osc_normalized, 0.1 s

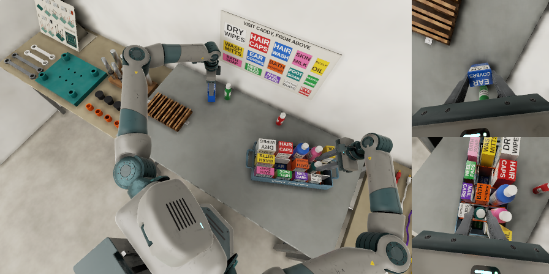R 681 -179 924, -22 27 -94, 78 63 0, 37. L 648 480 890, -1 0 -100, 71 70 -1, 64. Base. Camera 116 -85 1890, 27 33 -90, 73 -68 -3

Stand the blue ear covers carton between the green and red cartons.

[-0.012, -0.006, 0.096, -0.005, -0.001, 0.014, 0.42, -0.005, -0.021, 0.097, -0.002, 0.004, 0.014, 0.04, 0.000, 0.000, 0.000]
